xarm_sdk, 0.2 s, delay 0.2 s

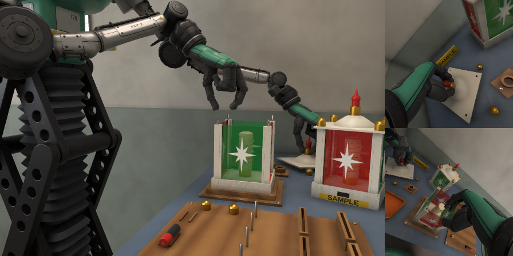R 374 78 994, 7 0 -100, 100 -1 7, 25, tips 15 26 124, 24 67 125, 6 67 125, -10 41 66, -22 40 59. L 566 352 852, -1 -1 -100, -98 19 1, 12, tips 15 -33 124, 23 -60 125, 6 -60 126, -10 -43 56, -22 -42 51. Base. Camera 523 -604 1028, -31 94 -13, 95 31 0
right.set_servo_cartesian([373.9, 77.6, 993.6, 175.8, 0.0, 89.6])
right.set_gripper_position(225)
right.move_thumb(15.3, 26.4, 124.2)
right.move_index(23.9, 66.6, 125.2)
right.move_middle(5.9, 67.0, 124.8)
right.move_ring(-9.9, 40.6, 65.9)
right.move_little(-21.8, 39.5, 59.2)
left.set_servo_cartesian([565.8, 352.4, 851.8, 179.3, -0.5, -100.7])
left.set_gripper_position(107)
left.move_thumb(14.9, -32.8, 124.3)
left.move_index(23.3, -59.7, 125.3)
left.move_middle(6.3, -59.9, 125.9)
left.move_ring(-10.0, -43.4, 55.5)
left.move_little(-21.9, -42.0, 50.8)
base.move(0.0, 0.0, 0.0)

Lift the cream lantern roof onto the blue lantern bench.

right.set_servo_cartesian([373.8, 77.6, 993.7, 175.8, 0.0, 89.6])
right.set_gripper_position(222)
right.move_thumb(15.5, 26.7, 124.2)
right.move_index(23.9, 67.2, 125.3)
right.move_middle(5.8, 67.5, 124.8)
right.move_ring(-9.9, 40.6, 66.0)
right.move_little(-21.6, 39.5, 59.3)
left.set_servo_cartesian([565.2, 352.7, 847.1, 179.3, -0.4, -100.7])
left.set_gripper_position(0)
left.move_thumb(15.9, -46.2, 120.2)
left.move_index(22.0, -52.7, 123.1)
left.move_middle(5.9, -52.6, 122.8)
left.move_ring(-10.1, -43.7, 55.3)
left.move_little(-21.3, -41.2, 51.5)
base.move(-0.1, -0.1, 0.0)
